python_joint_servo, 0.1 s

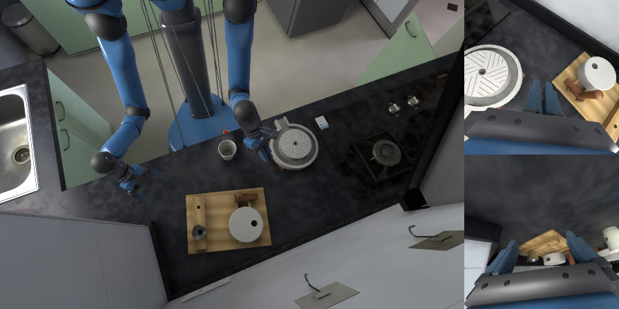R joints 13 17 109 35 -109 -53, 559 -207 100, 32 48 -82, -83 56 0, 94. L joints -7 13 131 -25 -110 -153, 527 252 175, 52 34 -78, 58 -81 3, 11. Torso joints 598. Base. Camera 786 73 1036, -32 5 -95, 17 99 0
right.servo_j([0.235, 0.297, 1.906, 0.605, -1.900, -0.925])
right.gripper.move(0.094)
left.servo_j([-0.120, 0.222, 2.286, -0.443, -1.928, -2.672])
left.gripper.move(0.011)
torso.move(0.598)
base.move(0.000, 0.000, 0.000)

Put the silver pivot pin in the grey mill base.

right.servo_j([0.234, 0.297, 1.906, 0.604, -1.901, -0.924])
left.servo_j([0.018, 0.173, 2.354, -0.390, -1.917, -2.746])
left.gripper.move(0.000)
